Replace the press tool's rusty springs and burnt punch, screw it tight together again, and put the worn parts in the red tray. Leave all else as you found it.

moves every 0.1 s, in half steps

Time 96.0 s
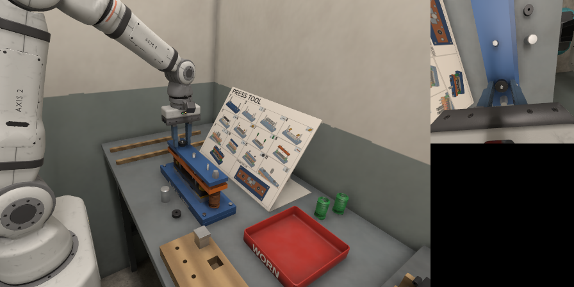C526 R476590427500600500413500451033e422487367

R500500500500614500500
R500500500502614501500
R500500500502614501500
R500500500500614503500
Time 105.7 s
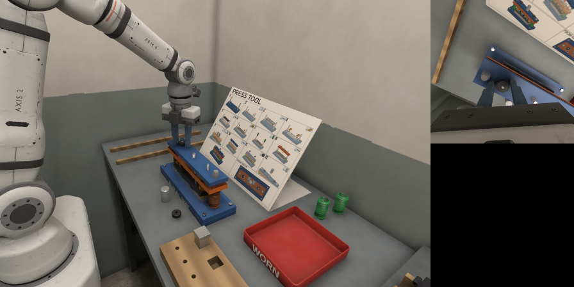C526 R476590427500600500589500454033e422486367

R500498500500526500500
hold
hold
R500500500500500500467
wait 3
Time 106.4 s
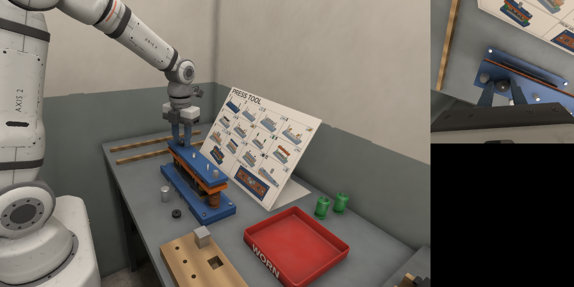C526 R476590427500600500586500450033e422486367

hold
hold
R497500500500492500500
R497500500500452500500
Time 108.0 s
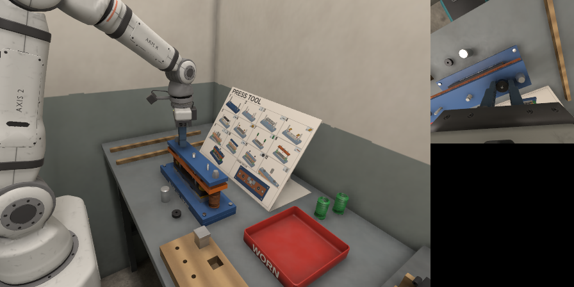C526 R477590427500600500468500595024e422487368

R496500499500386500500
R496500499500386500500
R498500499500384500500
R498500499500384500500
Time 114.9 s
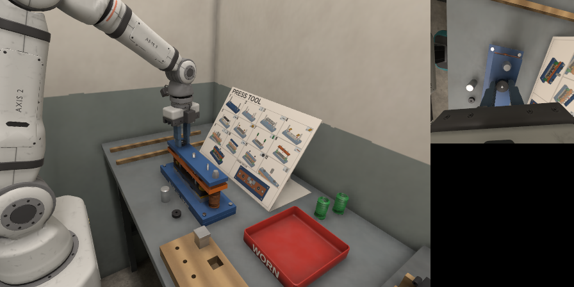C526 R477590427500600500558500581025e422486367

R496500502500386500500
R497500500500386500500
R496500499500384500500
R496500499500384500500
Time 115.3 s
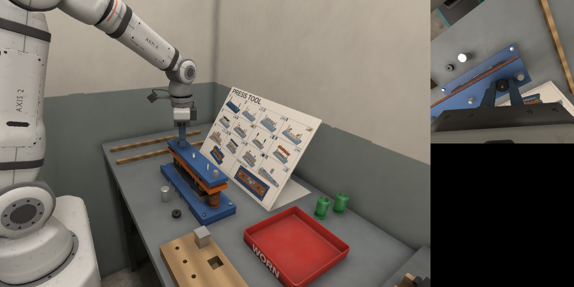C526 R477590427500600500479500598025e422487367

R496500499500384500500
R496500499500384500500
R496500499500384500500
R497500498500384500500
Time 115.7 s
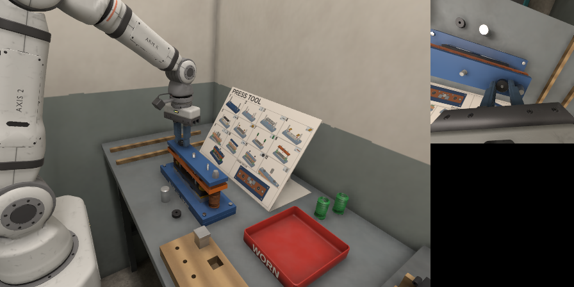C526 R477590428500600500413500549025e422487367

R497500498500384500500
R497500498500384500500
R497500498498384499500
R497500498498384499500
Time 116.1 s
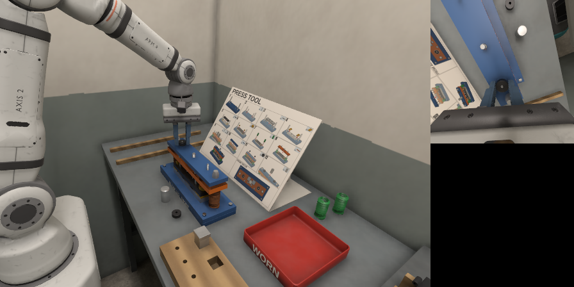C526 R477589428500600500405500468025e422487367

R500500497500386500500
R500500497500386500500
R500500497500384497500
R500500497501384498500
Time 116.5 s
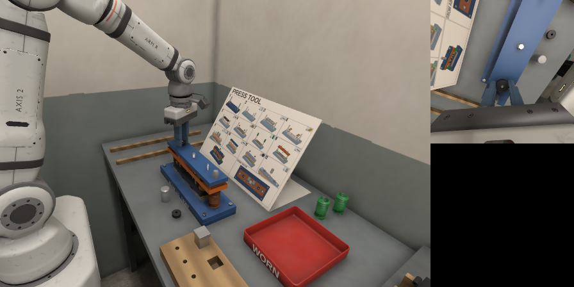C526 R476589427500600500460500408025e422487367

R498500499501384498500
R500500500501386498500
R500500500501386498500
R500500500501394498500
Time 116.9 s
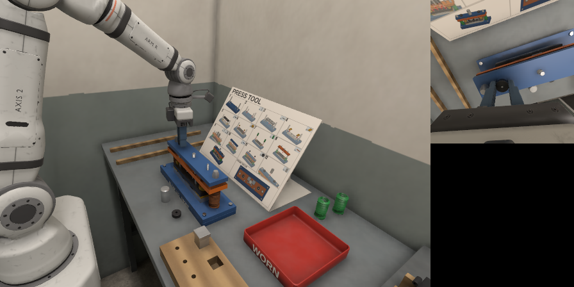C526 R476589427500600500541500409025e422486367

R500500500500432500500
R500500500500474500500
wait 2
R500500500500500500510
R500500500500500500509
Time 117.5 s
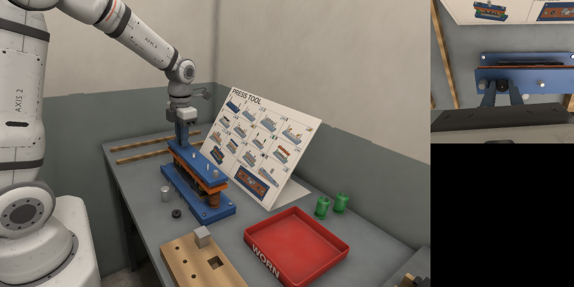C526 R476589427500600500559500419025e422486367

hold
hold
R500500500500508500500
R500500500500546500500
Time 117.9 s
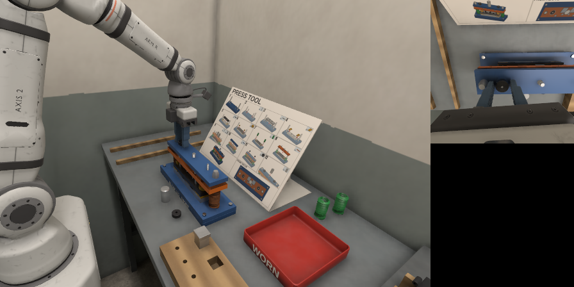C526 R476589427500600500557500418034e422486367

R500500500500588500500
R500500500500610500500
R500498500500614500500
R500498500502614501500
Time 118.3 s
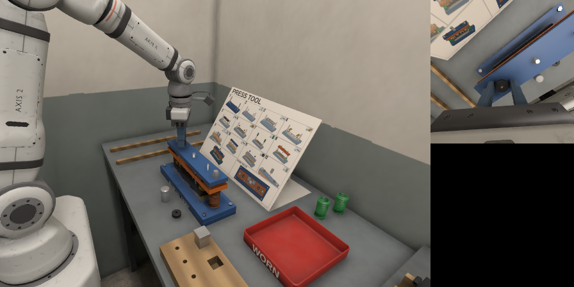C526 R477589427500600500489500401034e422486367

R500500500502614501500
R500500500500614500500
R500500500499614502500
R500500500499614502500
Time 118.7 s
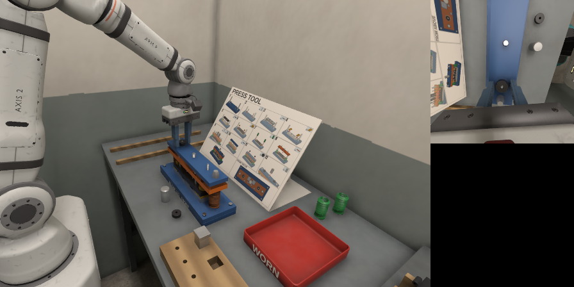C526 R476589427500600500419500442034e422486367

R500500500500614500500
R498500499500614500500
R498498499500614500500
R500500500500614500500
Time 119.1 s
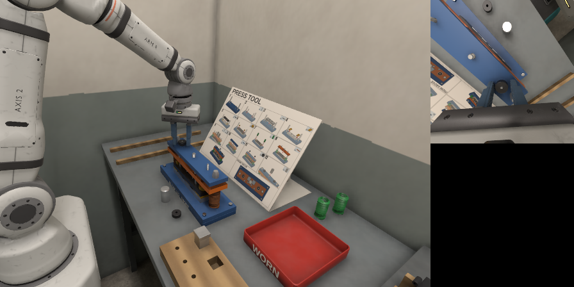C526 R476589427500600500402500522034e422486367

R499500502502614501500
R500500500502614501500
R500498500500614500500
R500500500499614502500
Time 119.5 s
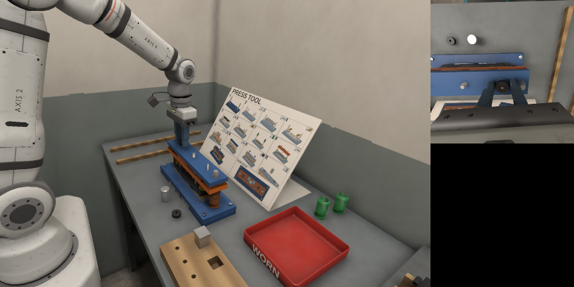C526 R476589427500600500451500587034e422486367

R500500500500614503500
R500500500502614501500
R500500500500614500500
R500500500500614500500
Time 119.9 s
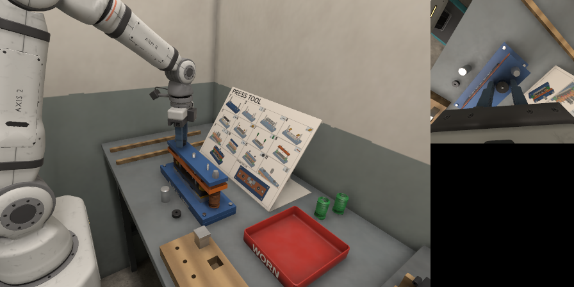C526 R476589427500600500532500595034e422487367

R500500500500614500500
R498498499500614500500
R500498500500614500500
R500500500502614501500
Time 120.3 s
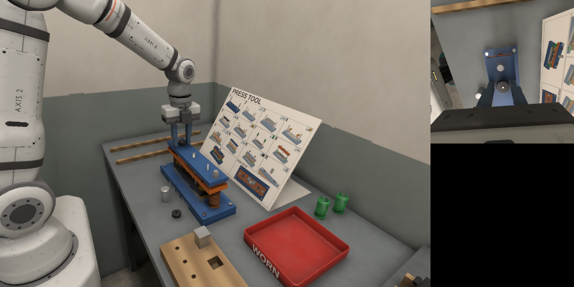C526 R476589427500600500592500540034e422486367

R500500500502614501500
R500500500500614500500
R500500500500606500500
R500500500500568500500
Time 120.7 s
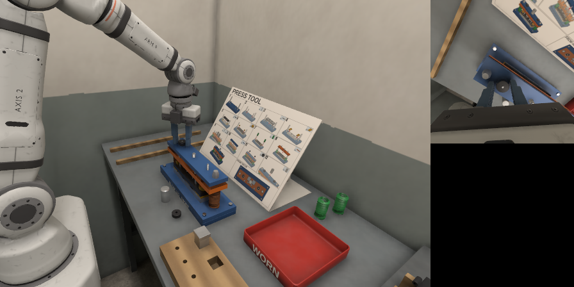C526 R476590427500600500592500460034e422486367

R500498500500526500500
hold
R500500500
R500500500500500500467
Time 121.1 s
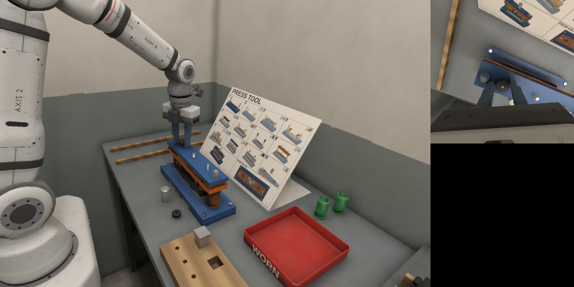C526 R476589427500600500587500450034e422486367

hold
R500500500
hold
hold
hold
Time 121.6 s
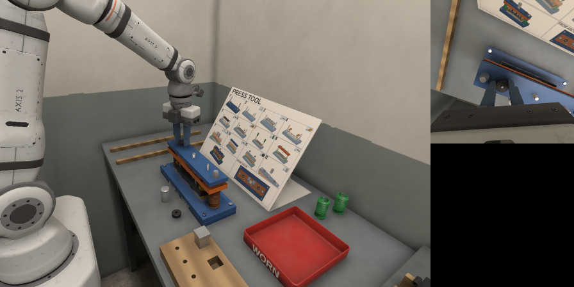C526 R477589427500600500586500450025e422486367

R497500500500492500500
R497500500500454500500
R497500500500412500500
R497498500500390500500
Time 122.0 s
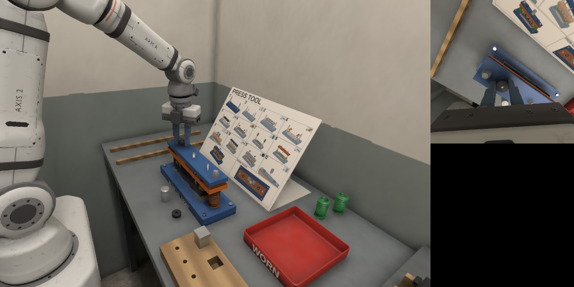C526 R477589427500600500598500480025e422486367

R497498500500386500500
R497498500500384500500
R497498500500384500500
R497498500500386500500
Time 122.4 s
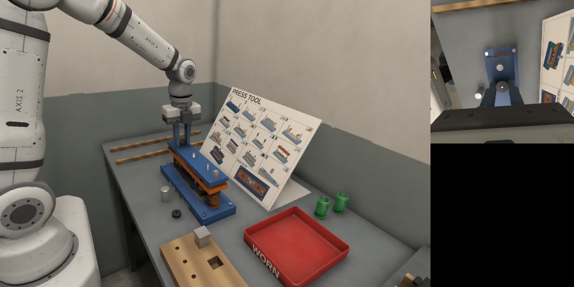C526 R477589427500600500587500550025e422486367

R497498500500386500500
R497496500501386498500
R497496500501384498500
R497496500501384498500
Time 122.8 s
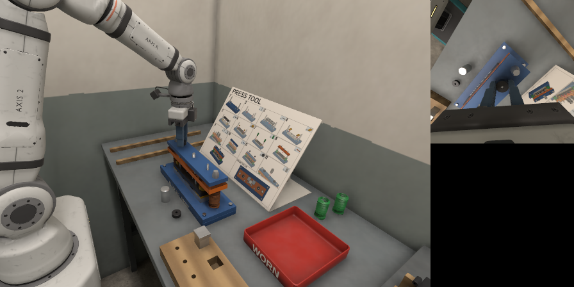C526 R477589427500600500511500599025e422487367

R497496500500386500500
R497496500500386500500
R497494500501384498500
R498494499501384498500
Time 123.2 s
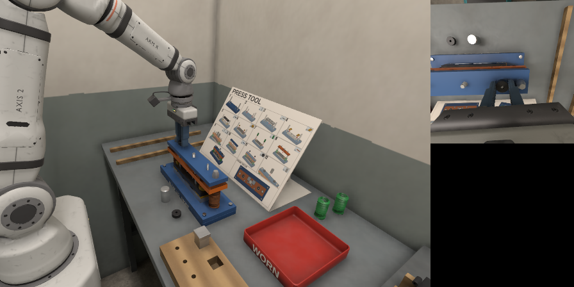C526 R477589427500600500434500575025e422487367

R498494499500386500500
R498494499500386500500
R498494499500392500500
R498496499500432500500
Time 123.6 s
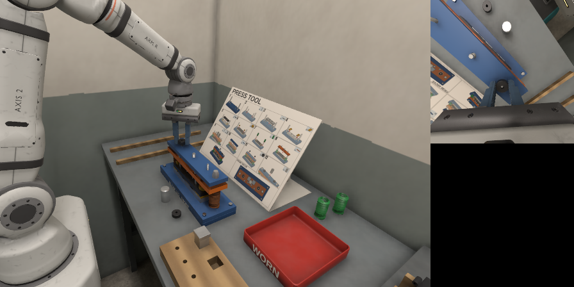C526 R477588427500600500400500503025e422486367

hold
R498500499500496500500
hold
hold
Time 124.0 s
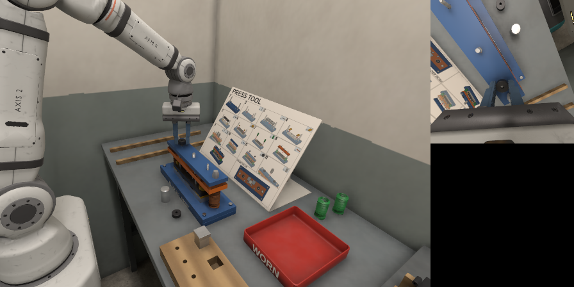C526 R476589427500600500400500492025e422486367

R498480499500508500500
R497458498500514500500
R486432492500518500500
R476416485500518500500
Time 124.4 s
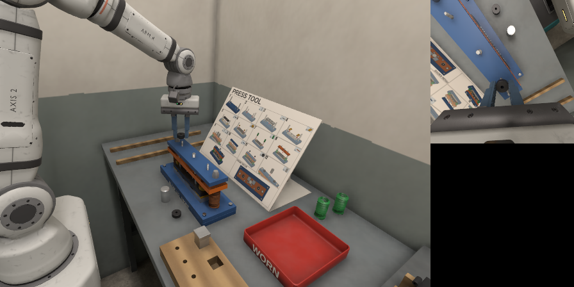C526 R475581427500600500400500500025e418485364

R464406478500516500500
R456406472500516500500
R453416470500518500500
R454432471499518502500
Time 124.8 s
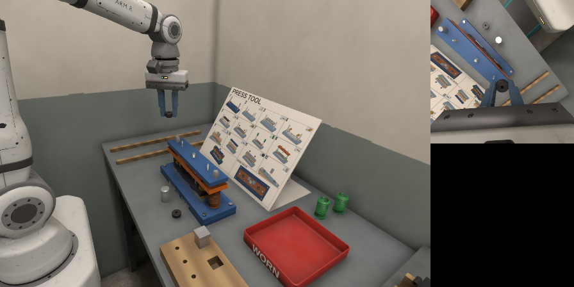C526 R467561421501600500401501513025e408483352

R460470473499516502500
R465510477499516502500
R470554480500516500500
R476584485500518500500
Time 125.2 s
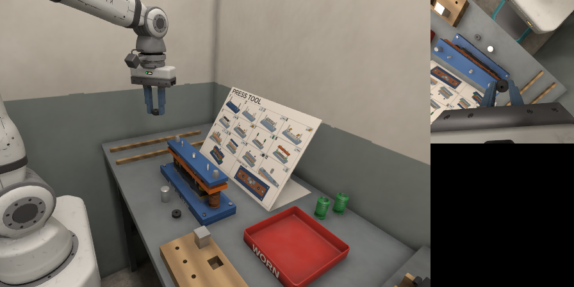C526 R459562416500600500403500525025e403483346

R483602490500518500500
R489606494500516500500
R492608494500516500500
R494608495500518500500
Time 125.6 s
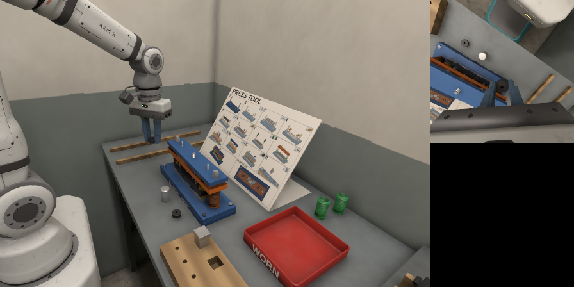C526 R456585414500600499407500537025e406483350

R495608496500518500500
R497604498500516500500
R498598499502516501500
R500590500503516500500
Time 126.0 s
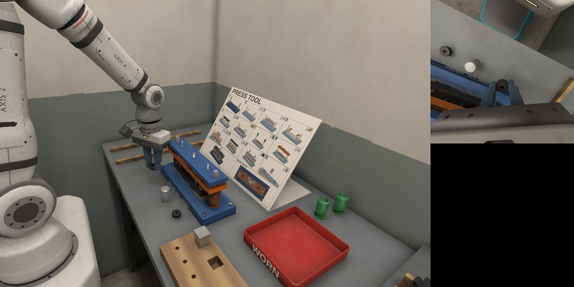C526 R455607414499600499413500549025e415484362

R500574500501514498500
R498558499500510500500
R498540499
R501526498500502500500
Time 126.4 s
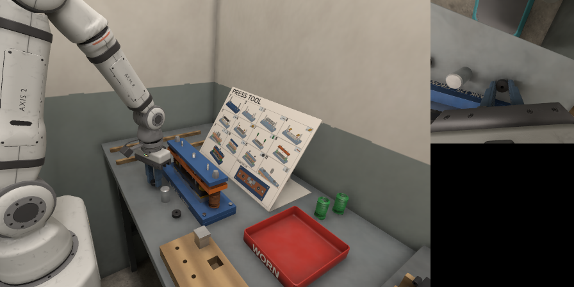C526 R455621414500600500417500555025e422487371

R500512500
R500502500
hold
hold
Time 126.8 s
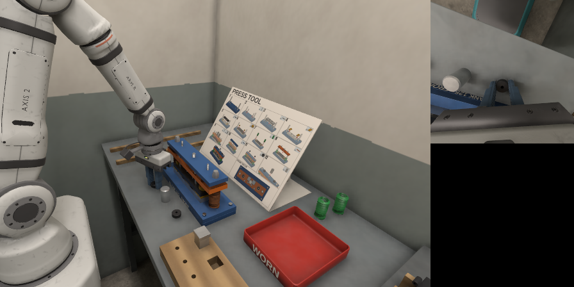C526 R455622414500600500417500555025e422488372

R500502500500500500510
R500502500500500500508
hold
hold
hold
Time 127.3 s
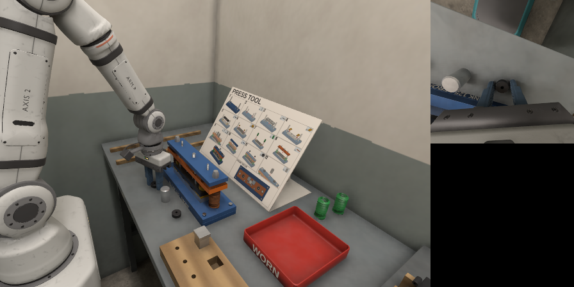C526 R455622414500600500417500555033e423488372

hold
R500480500500486500540
R500458500500472500540
R500430500500466500540
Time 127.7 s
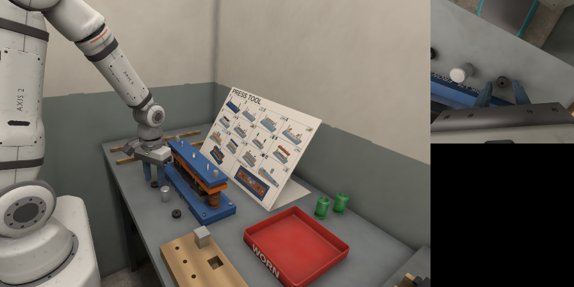C526 R455618414500600500412500547042e420486369

R502410501500466500533
R504396501500466500500
R506392499500466500500
R508392499500466500500
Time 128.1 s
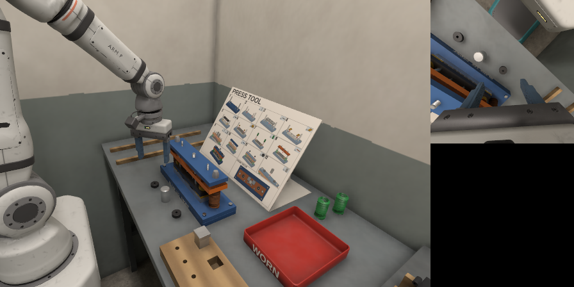C526 R456594414500600500402500520075e410483355

R511392498498468499500
R520394497498468499500
R530398497500466500500
R542420497500466500500
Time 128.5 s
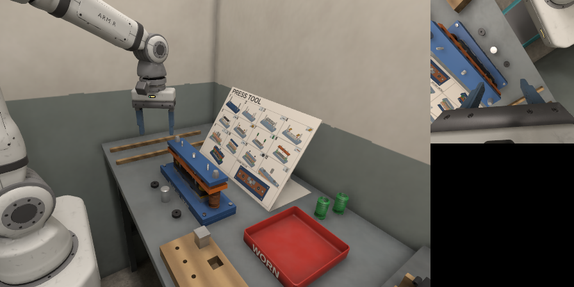C526 R461572413500600500400500496075e404483347

R554450495500468500500
R568496493499468502500
R577534490498466499500
R579562491498466499500
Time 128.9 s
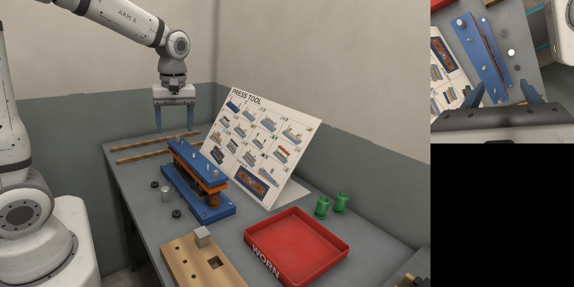C526 R475573411500600500404500471075e409483352

R574574490500466500500
R560578492501468498500
R544572495500470497500
R521560495500478497500
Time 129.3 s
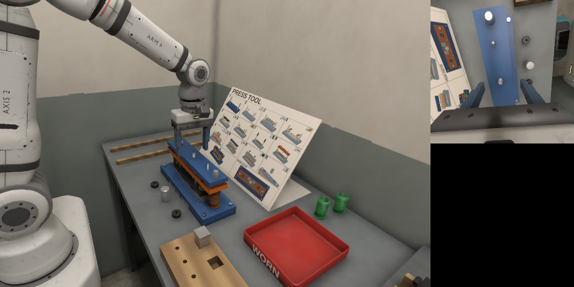C526 R487588410500600500413500450075e421485360

R507548500
R500534500500496500500
R498524499500498500500
R500514500
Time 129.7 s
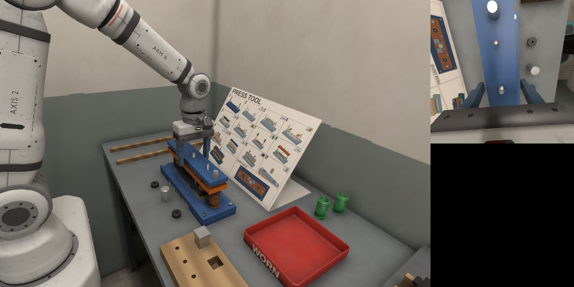C526 R487595410500600500415500447075e425486363

R500504500
hold
R500498500500500500460
R500498500500500500460
R500500500500500500460
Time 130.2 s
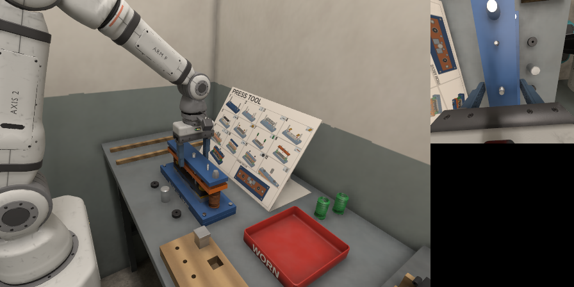C526 R487596410500600500415500447068e425486363

R500500500500500500460
R500500500500500500460
R498500499500500500490
R498500499500500500490
R498500499500500500490
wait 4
R498484499
